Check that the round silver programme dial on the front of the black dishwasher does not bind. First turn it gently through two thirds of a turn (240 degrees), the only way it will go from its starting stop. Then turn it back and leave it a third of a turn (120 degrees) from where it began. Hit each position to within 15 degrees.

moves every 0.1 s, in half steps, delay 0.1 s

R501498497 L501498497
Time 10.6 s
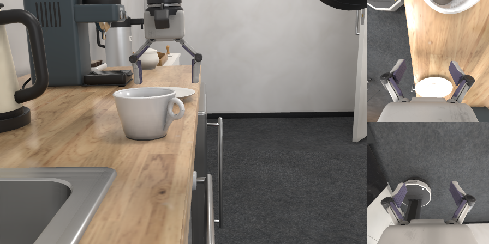C514 R678558513500600500600500496096e675455450 L493530459500600500400500505096e469439393

L505500497498500505500
L513504495496500514500
L523510496491502525500
R503500498 L532516496486502537500
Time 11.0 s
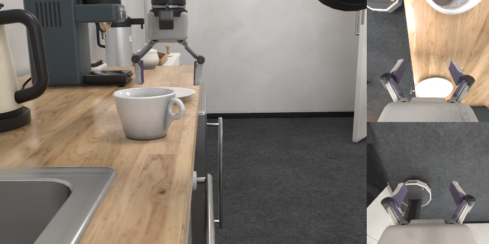C514 R677558513500600500600499496096e675455450 L494532458492600497400492505096e475432399

L542522497482504551500
L552528499480506564500
L558534498478508572500
L563538497481508577486
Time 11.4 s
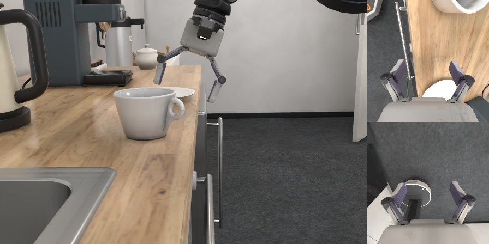C514 R678558513500600500600500496096e675455450 L503537458453587485412455512096e516421429

L562542496487510576500
L562550496492514576481
L556566494493518575500
L552584494494522572500
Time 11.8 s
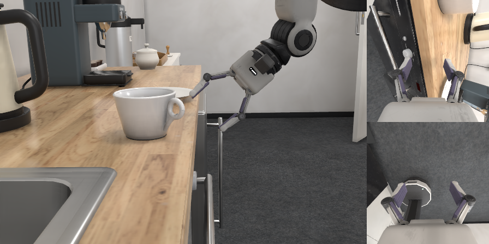C514 R678558513500600500600500496096e675454450 L515547458415551485447418522074e564442449

L539602492495522565500
L525614491497522557500
L508610489497520545500
L496596489499518535500
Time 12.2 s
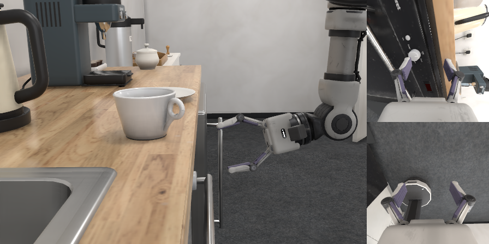C514 R678558513500600500600500496096e675454450 L521568457401514497486406530074e577482456

L492574490500514525500
L493556492501510518500
L495534496501506511500
hold
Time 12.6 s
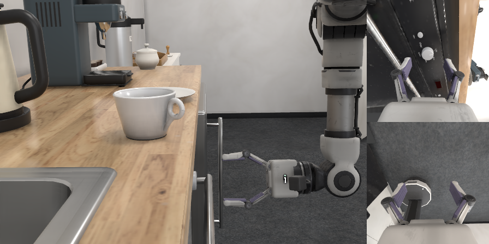C514 R678558513500600500600500496096e675454450 L521580455400500504501405530074e573502455

hold
hold
hold
hold
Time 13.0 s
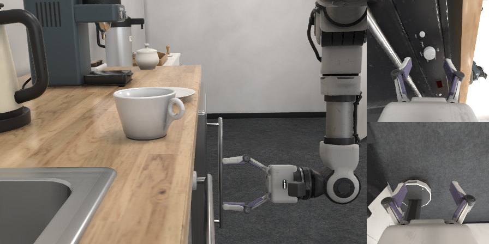C514 R678558513500600500600500496096e675454450 L520580455400500504502405530074e573502455

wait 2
L485496502
L469494506500500500493
L454494507
L448496509499502498488
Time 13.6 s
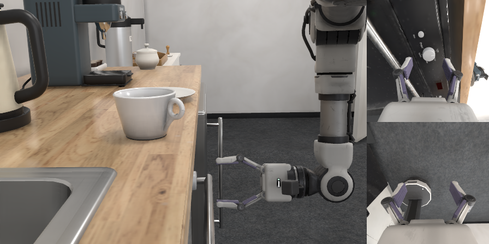C514 R678558513500600500600500496096e675454450 L516580457400500504502405530067e569501456

L448496509
L453496506500500500496
L465498503
L478498501
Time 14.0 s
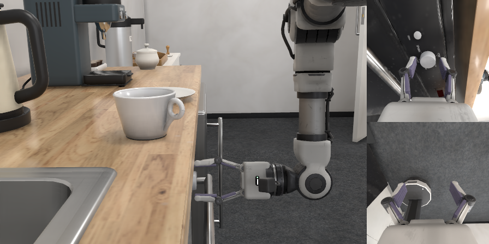C514 R678558513500600500600500496096e675454450 L506580458400500504501405530054e560501458

L488498500
L496498497
hold
L501498497500500500480
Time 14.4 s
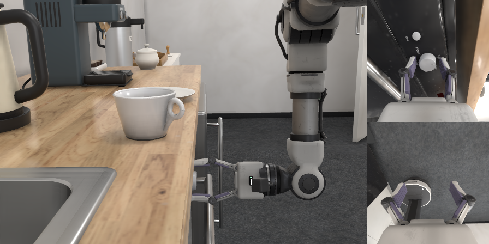C514 R678558513500600500600500496096e675454450 L505580458400500504501405530054e559501458

hold
hold
hold
hold
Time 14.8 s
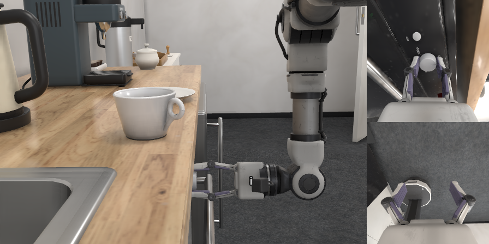C514 R678558513500600500600500496096e675454450 L505580458400500504501405530039e559501458

L499498498502502499493
L499498498502502499504
L499498498500500500500
hold
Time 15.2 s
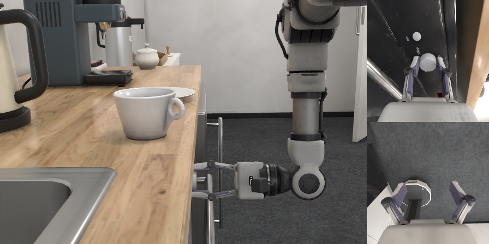C514 R678558513500600500600500496096e675454450 L505580458400500505501405530039e559501458

hold
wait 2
L499498498489500501500
L499498498476500502500
L499498498460500502500
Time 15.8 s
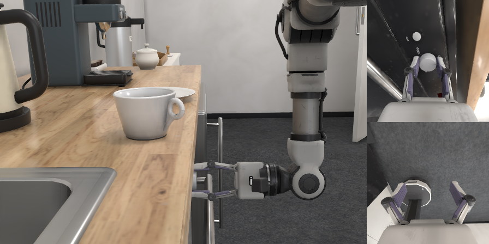C514 R678558513500600500600500496096e675454450 L505580458400500505501406534039e559501458

L499498498446500502500
L499498498429500503500
L499498498417500503500
L499498498409502505500
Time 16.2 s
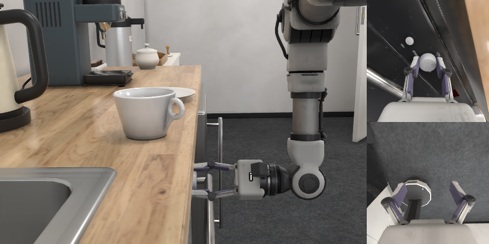C514 R678558513500600500600500496096e675454450 L505579458400500504503427568039e559501458

L499498498409502505500
L499500498409502505500
L499500498409502505500
L499500498406502504500
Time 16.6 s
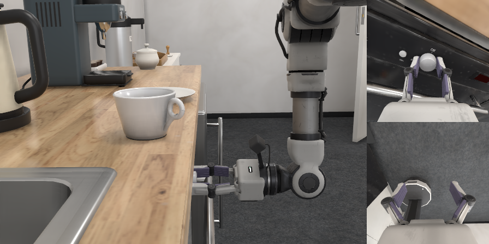C514 R678558513500600500600500496096e675454450 L505579458400500504504479598039e559501458

L499500498406502504500
L500500496408502503500
L500500496408502503500
L500500496408502503500
